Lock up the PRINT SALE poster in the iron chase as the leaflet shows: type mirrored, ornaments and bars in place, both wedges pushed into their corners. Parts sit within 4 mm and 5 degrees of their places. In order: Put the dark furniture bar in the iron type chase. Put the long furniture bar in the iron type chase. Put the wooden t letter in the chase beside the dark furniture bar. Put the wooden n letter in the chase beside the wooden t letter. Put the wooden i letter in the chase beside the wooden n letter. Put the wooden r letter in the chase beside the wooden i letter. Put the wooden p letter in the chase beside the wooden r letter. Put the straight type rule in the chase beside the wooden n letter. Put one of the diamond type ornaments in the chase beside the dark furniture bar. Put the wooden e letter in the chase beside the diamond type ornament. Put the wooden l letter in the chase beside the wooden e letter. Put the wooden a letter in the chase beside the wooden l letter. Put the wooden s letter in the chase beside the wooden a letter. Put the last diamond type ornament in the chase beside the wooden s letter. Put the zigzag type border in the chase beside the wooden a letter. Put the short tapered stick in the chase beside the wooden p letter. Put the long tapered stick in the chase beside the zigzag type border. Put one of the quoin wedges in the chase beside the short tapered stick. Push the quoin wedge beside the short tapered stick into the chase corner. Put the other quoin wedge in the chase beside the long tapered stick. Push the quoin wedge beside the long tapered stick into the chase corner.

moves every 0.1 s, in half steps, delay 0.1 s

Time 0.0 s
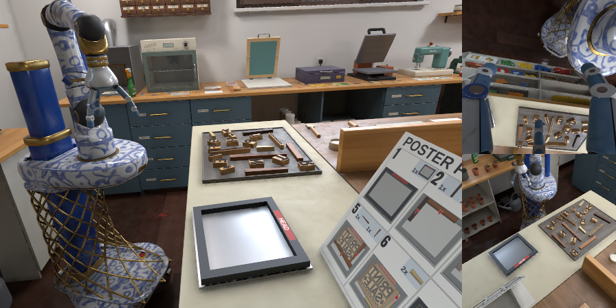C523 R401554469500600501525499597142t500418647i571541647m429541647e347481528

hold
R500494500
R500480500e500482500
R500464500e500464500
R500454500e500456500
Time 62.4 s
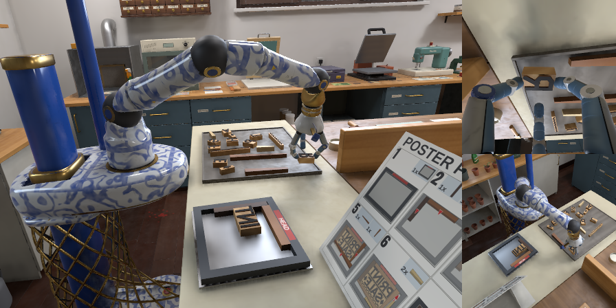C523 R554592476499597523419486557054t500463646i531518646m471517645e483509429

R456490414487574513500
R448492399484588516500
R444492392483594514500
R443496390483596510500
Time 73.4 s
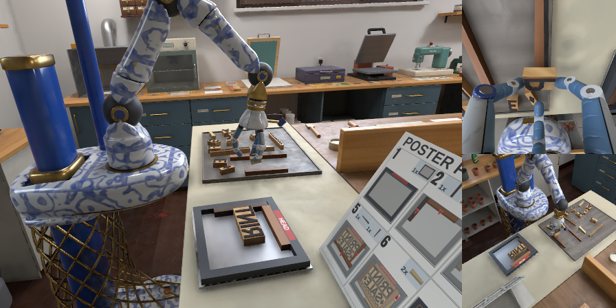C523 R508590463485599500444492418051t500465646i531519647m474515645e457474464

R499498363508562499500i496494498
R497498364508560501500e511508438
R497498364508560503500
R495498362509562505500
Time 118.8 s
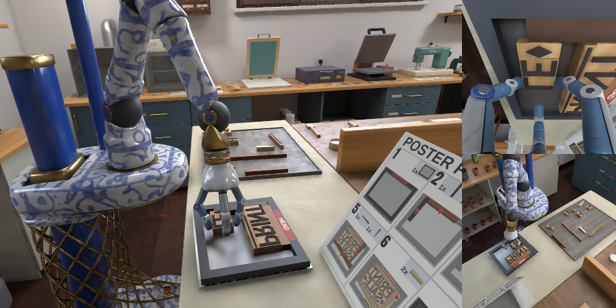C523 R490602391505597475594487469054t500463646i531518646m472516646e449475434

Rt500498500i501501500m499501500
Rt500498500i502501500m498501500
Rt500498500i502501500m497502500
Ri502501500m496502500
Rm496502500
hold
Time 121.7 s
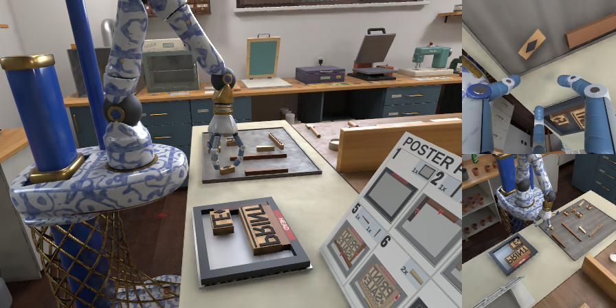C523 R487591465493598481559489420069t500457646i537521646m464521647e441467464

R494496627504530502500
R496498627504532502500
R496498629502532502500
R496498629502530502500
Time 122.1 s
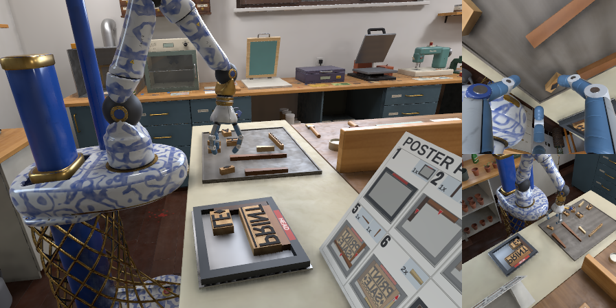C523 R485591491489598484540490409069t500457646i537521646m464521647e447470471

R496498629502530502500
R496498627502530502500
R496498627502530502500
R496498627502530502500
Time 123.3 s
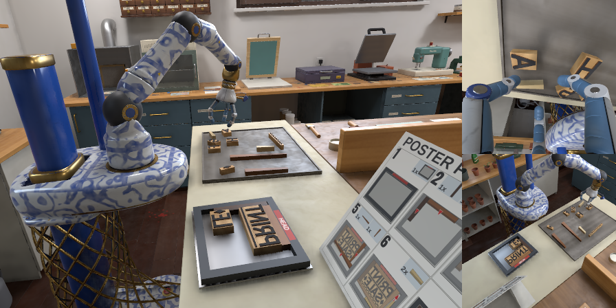C523 R482590568476597492480487403069t500457646i537521646m464521647e462496509

R501516526502506500500
R501512510
hold
hold
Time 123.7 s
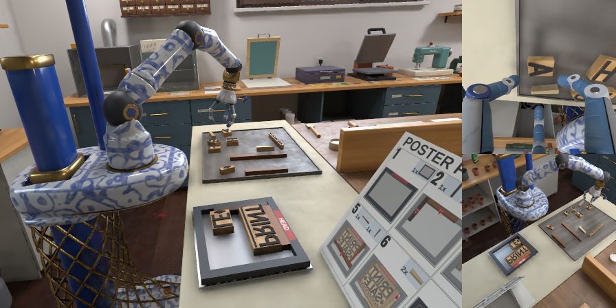C523 R482592573475597493476487404069t500457646i537521646m464521647e462499511

hold
R502506498
R501516494
R502524496
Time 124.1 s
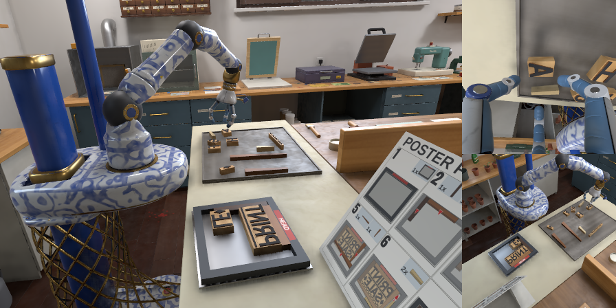C523 R482593573475597493476487404069t500457646i537521646m464521647e462499511

R500530498
R500530500
R500524500t500502500i498499500m503498500
R500518500t500508500i493496500m507495500
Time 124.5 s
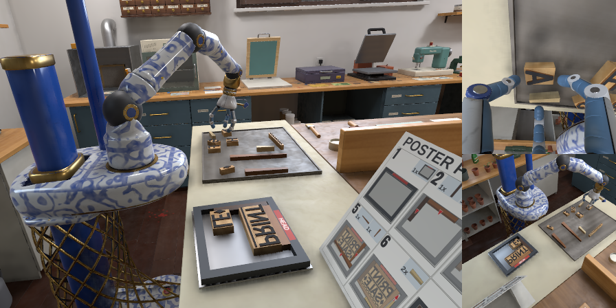C523 R482599572475597493476487404069t500457646i537521646m464521647e464502513

R500512500t500512500i490494500m511494500
R500506498t500512500i490494500m510494500
Rt500500499i499499499m502499499
Rt500500499i498497499m500500499
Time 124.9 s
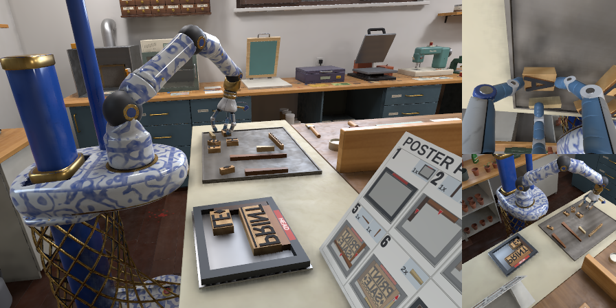C523 R482601572475597493476487404051t500466647i530520647m474515647e464502513

hold
Rt500506499i495495499m503498499
hold
hold
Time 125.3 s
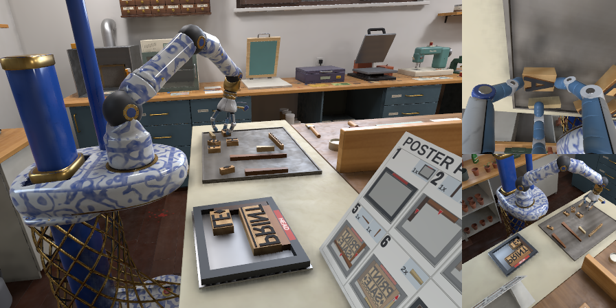C523 R482602572475597493476487404050t500465646i530519646m475514645e464502513

hold
R500490500
R500480500
R500468500
R500464498500498500500i496494499
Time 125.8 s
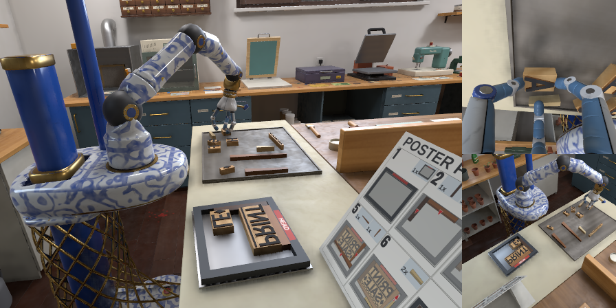C523 R482599572475597493476487404049t500466646i530520647m476514645e463501512

R500468486500496500500
R500476468500492500500
R502482445502488498500e500462460
R503486421502484498500
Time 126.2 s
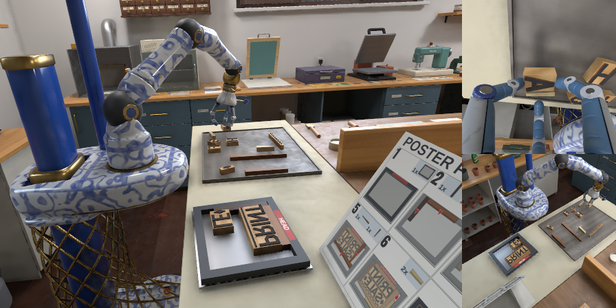C523 R482593568476597493480488403049t500466646i531519647m476514645e462494507

R506490397502478498500
R506492379502472498500
R505494369502470498500
R505496367500470498500
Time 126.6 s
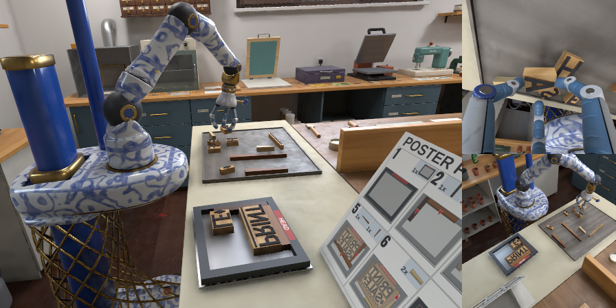C523 R483591545480598491497491400049t500466646i531519647m476514645e459482492

R505498367500470498500
R505498369500470498500
R505498369498470498500e475468436
R505498369498470498500
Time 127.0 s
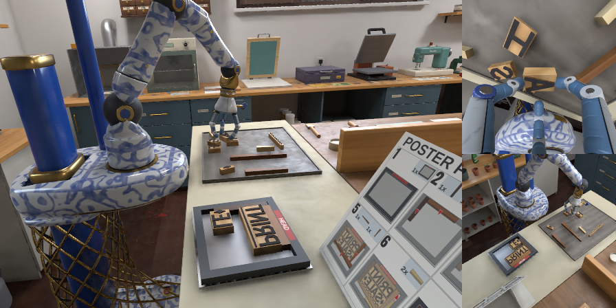C523 R485591517484598489518492402049t500466646i531519647m476514645e453474478

R507498366498470500500
R507496366498470500500
R507498368498470498500
R505498367498470498500
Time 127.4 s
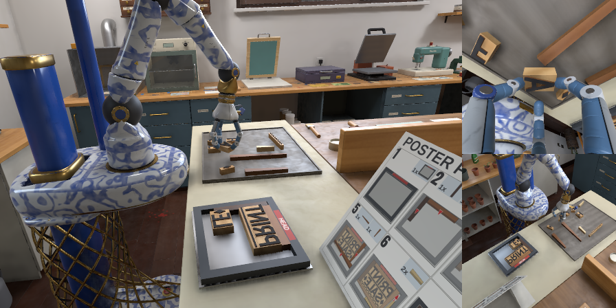C523 R486590488488598486539492408049t500466646i531519647m476514645e445469467

R505498367496470500500
R507496366496470500500
R507498368496470498500
R505498367496470498500
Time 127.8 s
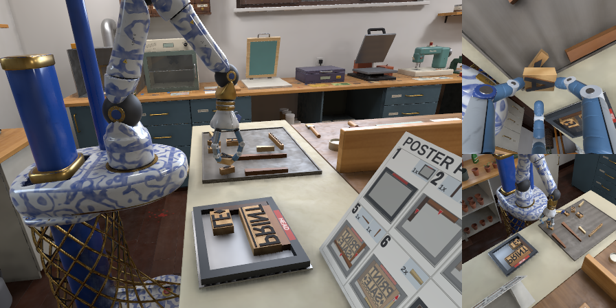C523 R487590460492598483558491419049t500466646i531519647m476514645e440467460

R505498367496470500500
R507498366496470500500
R507498366494470501500
R507496364494470499500
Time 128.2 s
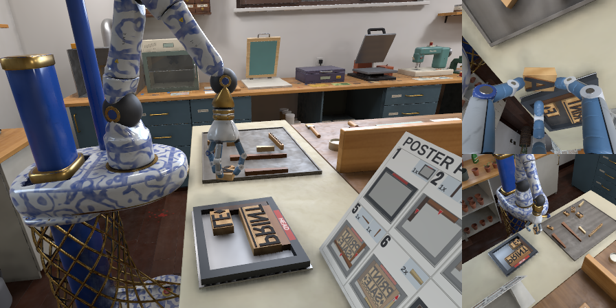C523 R489590432497598481575490434049t500466646i531519647m476514645e439467453

R507496364494470499500
R505498367494470501500
R506500371494472501500
R507502381494474501500e512516444
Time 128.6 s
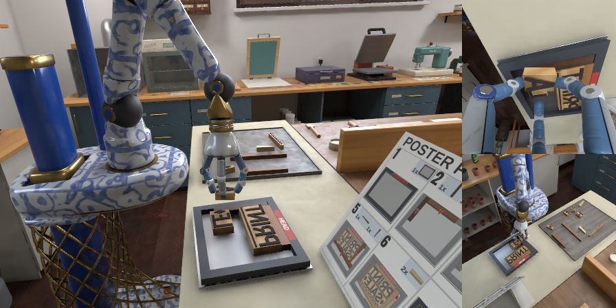C523 R490590404501598478587488453049t500466646i531519647m476514645e442469444

R505504401494478501500
R503508421494484501500
R502512449496490500500
R503514472496494498500
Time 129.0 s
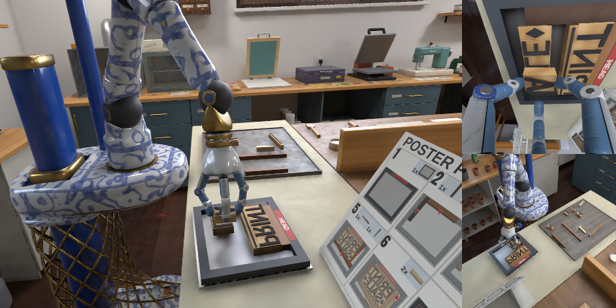C523 R491591385504597476593488466049t500466646i531519647m476514645e444473434

R501510488
hold
R500500500500500500500
hold
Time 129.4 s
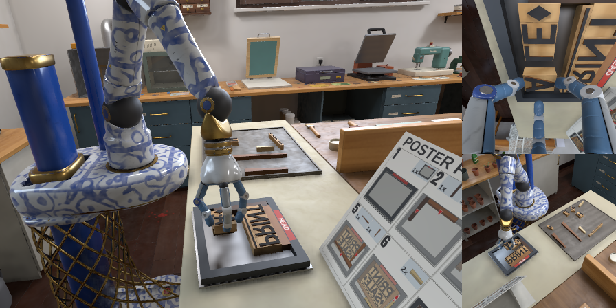C523 R491593383505597475594487468049t500466646i531519647m476514645e445473433

hold
R500506502
R498512502500498500500
R498520500
R500524500
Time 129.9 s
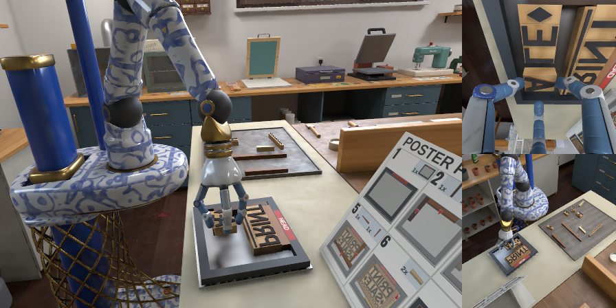C523 R491596383505597475594487469049t500466646i531519647m476514645e446474432

R500526500
R500526500
R500520502
R499512506t500503500i497495499
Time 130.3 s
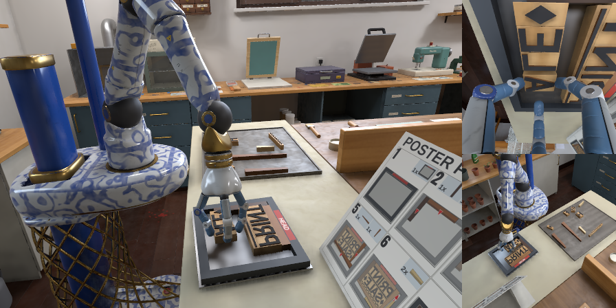C523 R491601383505597475594487468049t500466646i531519647m476514645e449476431

R499506506t500501500i499498500
Rt500499500i501500500
Ri501501500m499501500
Rt500498500i502501500m498501500
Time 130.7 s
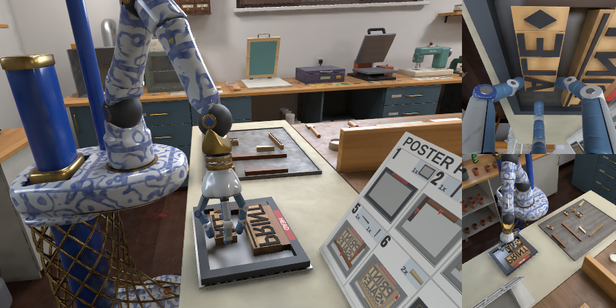C523 R491602384505597475594487469052t500464647i532520647m476514645e450477431

Rt500498500i503501500m497502500
Rt500496500i504502500m496502500
Rt500497500i503501500m494504501
Ri501499500m493504501
hold
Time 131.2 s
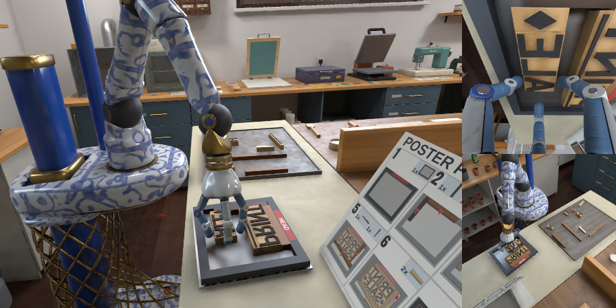C523 R491602384505597475594487469060t500460647i535522647m471517646e450477431

hold
hold
R500492500m498501501
R500484500
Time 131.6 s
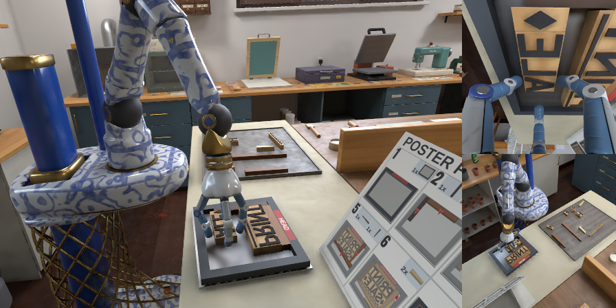C523 R491601384505597475594487469063t500460647i535520647m466519646e450476431

R500476500m499501500
R500472502t500497500i502501500m498501500
R499474512500502500500
R497478528500506500500m498501500
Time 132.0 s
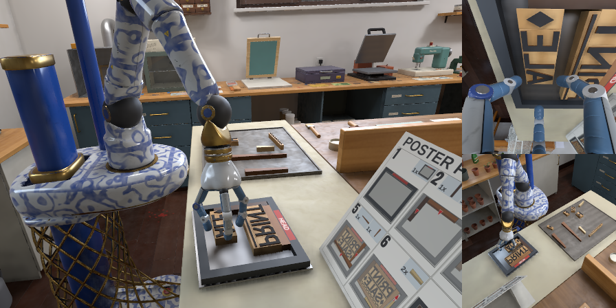C523 R491596385505597474594487468067t500458647i536521647m464521647e446474434

R494482553502508500500
R490486576502512500500
R487490600502516500500
R489492616502520500500
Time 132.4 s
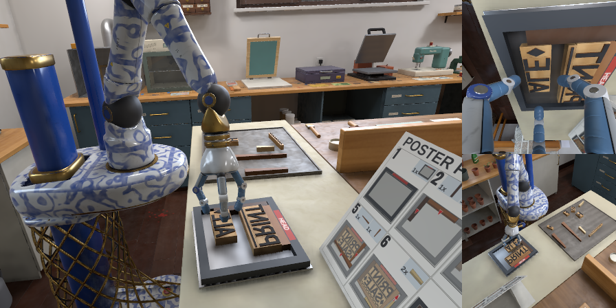C523 R489593400503597475591487460068t500458647i537521647m463521647e443470443

R492494626502522500500
R494496627504522502500
R502496627504522502500
R508496626504522500500
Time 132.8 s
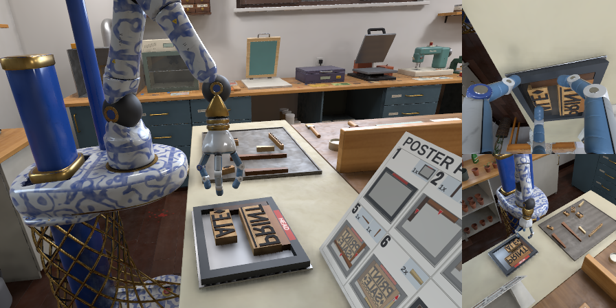C523 R488592427499597475583487446069t500457647i537521647m463521647e439467454

R506498628502522500500
R498498629502520502500
R488498628504520502500
R478496625504520502500
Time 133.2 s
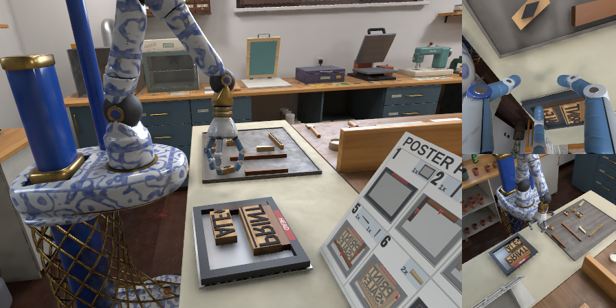C523 R487591454496597476574487434069t500457647i537521647m463521647e439467462

R468496624502522502500
R463498623502522502500
R465498623502522502500e511504525
R470496624502522502500e519508526
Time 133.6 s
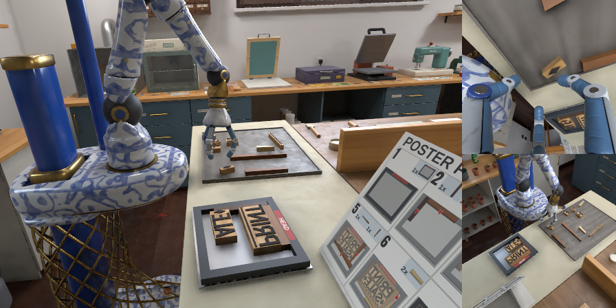C523 R479590480492597477562487423069t500457647i537521647m463521647e439467468

R478496627502522502500
R482498629502520502500
R484498629502522502500
R484498629502522502500
